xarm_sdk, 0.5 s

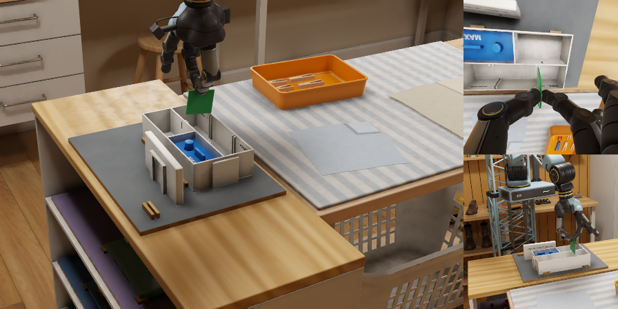R 832 -115 151, 10 10 -99, 25 96 12, 0, tips 0 -11 174, 30 95 177, 0 8 177, -30 103 173. Camera -104 -1151 755, 62 62 -48, 72 -70 2
arm.set_servo_cartesian([832.2, -115.0, 150.5, 173.1, 4.1, 164.7])
arm.set_gripper_position(0)
arm.move_thumb(0.0, -10.7, 174.4)
arm.move_index(30.3, 94.6, 176.5)
arm.move_middle(0.0, 8.5, 176.9)
arm.move_ring(-30.3, 103.4, 173.2)

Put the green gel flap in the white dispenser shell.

arm.set_servo_cartesian([832.6, -114.8, 139.2, 172.7, 4.4, 164.7])
arm.move_thumb(0.0, 13.9, 161.6)
arm.move_index(30.3, 94.5, 176.6)
arm.move_middle(0.0, -29.3, 153.2)
arm.move_ring(-30.3, 109.0, 169.5)
